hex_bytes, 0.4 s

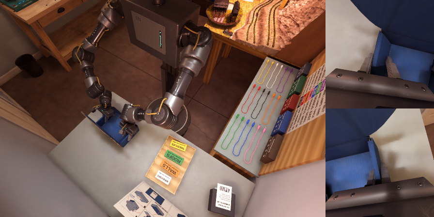R -435 1064 499, -26 91 -32, -78 0 63, 9. L -264 1040 365, -28 91 -32, -78 -2 63, 38. Base. Camera 1088, -2 88 48, 100 3 0

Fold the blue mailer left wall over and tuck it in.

800800800800800800F087FB7F880781F802815A7D800800800
